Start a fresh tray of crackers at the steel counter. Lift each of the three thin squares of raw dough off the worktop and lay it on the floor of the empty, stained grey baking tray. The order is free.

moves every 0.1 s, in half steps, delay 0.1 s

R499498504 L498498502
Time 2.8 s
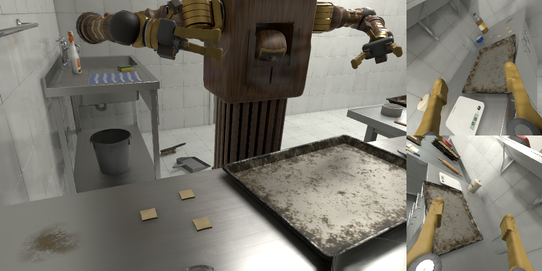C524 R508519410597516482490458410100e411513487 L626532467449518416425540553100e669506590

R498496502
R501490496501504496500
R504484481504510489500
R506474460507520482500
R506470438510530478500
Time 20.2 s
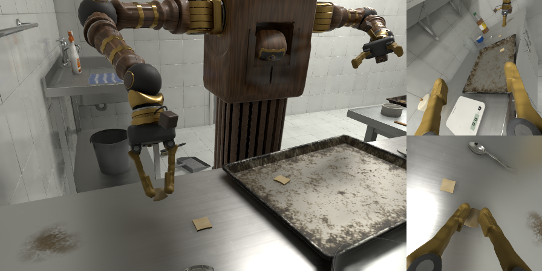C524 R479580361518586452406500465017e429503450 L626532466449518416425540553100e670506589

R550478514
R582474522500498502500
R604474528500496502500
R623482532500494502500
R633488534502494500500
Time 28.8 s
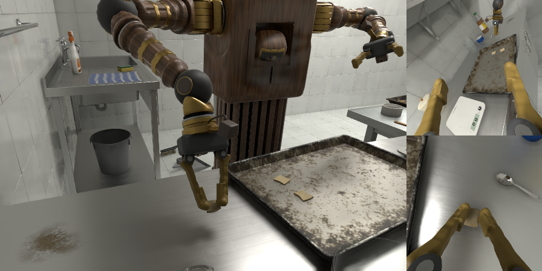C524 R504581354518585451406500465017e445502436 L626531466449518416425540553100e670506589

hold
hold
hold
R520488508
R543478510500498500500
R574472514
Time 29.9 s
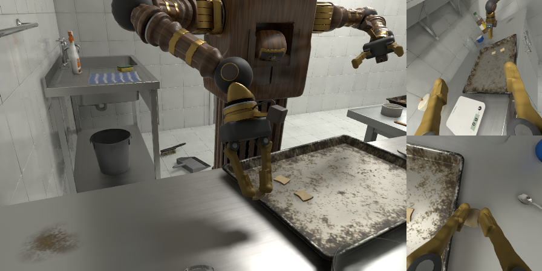C524 R526576357520585451408500461017e456499430 L626531466449518416425540553100e670506589

R633518524500490498500
R627526521498490498500
R613536522498492500500
R598540521498494500500
R577546519
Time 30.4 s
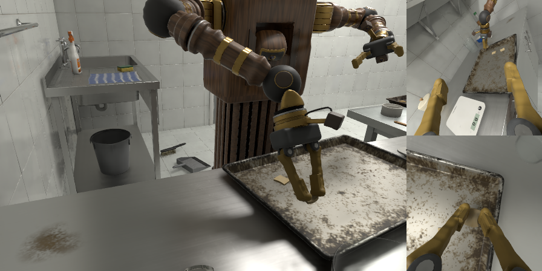C524 R551581360523585452410500456017e475502424 L626531466450518416425540553100e670506589

R558544515
R537542513
R522534510
R510524508
R504516507500500500509
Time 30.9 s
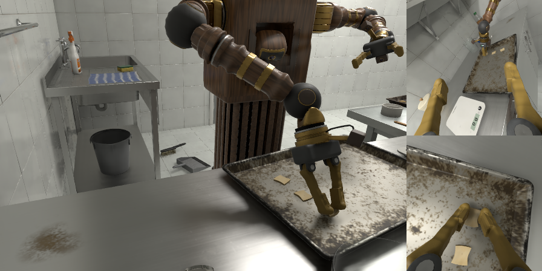C524 R561589361524584452411500455017e486507423 L626531466449518416425540553100e670506589

R497508507
hold
hold
R497498507500500500514
R497498507
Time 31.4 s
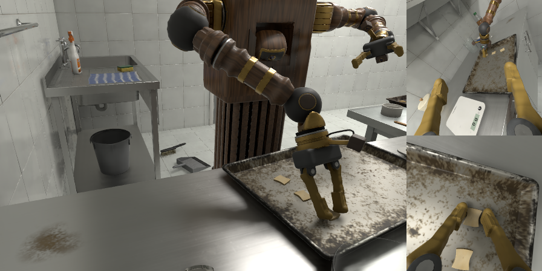C524 R562591361524585452411500455029e488509423 L626531466449518416425540553100e670506589

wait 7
R497498505
hold
hold
hold
R498478509
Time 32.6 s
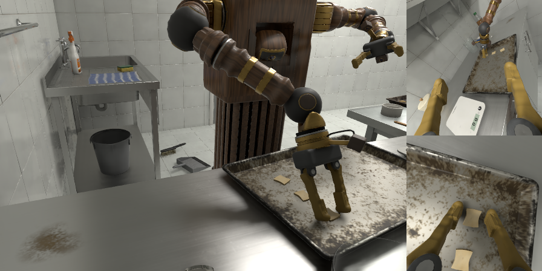C524 R562591361524585452411500455040e488509423 L626531466449518416425540553100e670506589

R496458511500500500504
R493432516
R488416523500500500518
R481402537
R473396550500500500520
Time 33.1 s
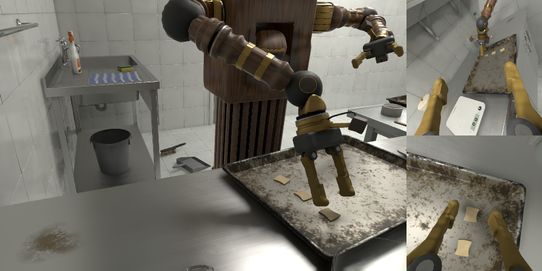C524 R561581362524584452411500455061e485504423 L626531466449518416425540553100e670506589

R469402561
R466414566500500500508
R469432561
R472448555
R481468538500500502500
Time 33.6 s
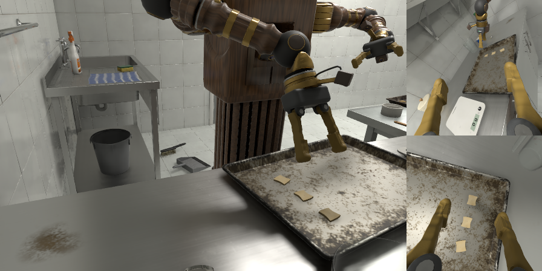C524 R556564373525584452411500455079e473492426 L625531466449518416425540553100e670506589

R488482523
hold
hold
hold
hold
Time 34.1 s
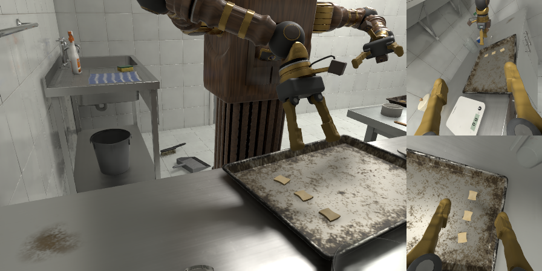C524 R554561376524584452411500455079e470489427 L626531466449518416425540553100e670506589

hold
hold
hold
hold
hold
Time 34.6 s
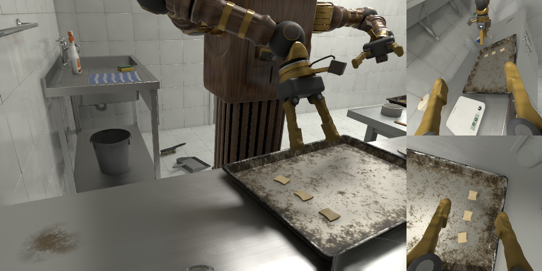C524 R554561376524584452411500455079e470489427 L626531466449518416425540553100e670506589

done
